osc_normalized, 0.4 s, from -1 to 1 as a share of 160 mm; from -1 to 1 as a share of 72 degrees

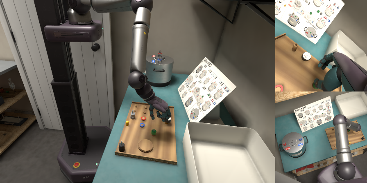R 456 -383 875, 0 0 -100, 98 -19 0, 35, tips 15 22 124, 24 71 125, 6 72 125, -10 40 66, -21 39 59. Base. Camera 285 -992 1394, 9 85 -51, 100 -8 4

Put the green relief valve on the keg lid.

[-0.093, -0.097, -0.125, 0.001, -0.003, -0.059, 0.26, 0.000, 0.000, 0.000, 0.000, 0.000, 0.000, 0.000, 0.000, 0.000, 0.000, 0.000, 0.000, 0.000, 0.000, 0.000, 0.000, 0.000, 0.000]
